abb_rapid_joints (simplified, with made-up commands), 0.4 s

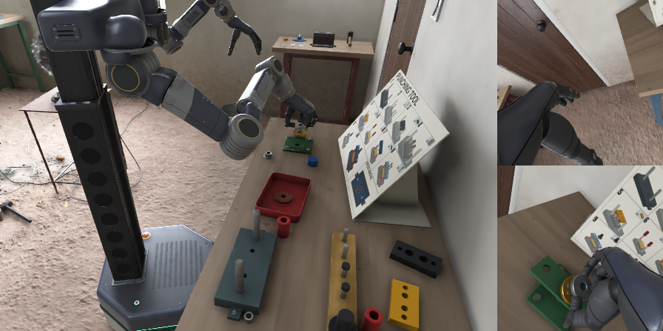R joints 15 60 -71 85 23 -91 67, 565 -37 889, 0 0 -100, 98 -18 0, 20, tips 17 23 106, 17 70 107, 6 45 63, -11 43 56, -22 42 51. L joints 78 73 -54 116 70 -97 24, 425 337 1052, 0 0 -100, -100 0 0, 96, tips 15 12 123, 21 -106 124, 4 -106 125, -13 -107 122, -28 -104 102. Torso joints 549. Base. Camera 227 -1031 1425, 13 82 -55, 99 -15 0
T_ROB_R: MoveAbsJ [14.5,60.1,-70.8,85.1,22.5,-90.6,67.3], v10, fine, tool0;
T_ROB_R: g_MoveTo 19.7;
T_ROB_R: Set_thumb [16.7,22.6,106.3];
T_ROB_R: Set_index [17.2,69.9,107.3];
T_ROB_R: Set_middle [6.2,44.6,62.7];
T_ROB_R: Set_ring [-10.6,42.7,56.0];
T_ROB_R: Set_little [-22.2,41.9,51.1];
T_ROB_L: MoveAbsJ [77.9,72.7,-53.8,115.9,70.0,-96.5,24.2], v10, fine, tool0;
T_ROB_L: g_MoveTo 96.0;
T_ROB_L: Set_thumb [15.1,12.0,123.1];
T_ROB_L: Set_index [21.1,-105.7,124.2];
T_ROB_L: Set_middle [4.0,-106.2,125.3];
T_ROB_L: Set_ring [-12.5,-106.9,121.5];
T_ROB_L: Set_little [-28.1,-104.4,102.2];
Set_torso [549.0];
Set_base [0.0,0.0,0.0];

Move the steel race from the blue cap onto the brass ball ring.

T_ROB_R: MoveAbsJ [14.8,58.2,-71.8,84.4,20.9,-88.7,67.7], v50, fine, tool0;
T_ROB_R: g_MoveTo 4.4;
T_ROB_R: Set_thumb [17.6,32.6,103.3];
T_ROB_R: Set_index [18.9,58.8,103.2];
T_ROB_R: Set_middle [6.3,44.6,62.7];
T_ROB_R: Set_ring [-10.8,42.9,55.6];
T_ROB_R: Set_little [-21.5,41.1,51.0];
Set_base [0.1,0.1,0.0];
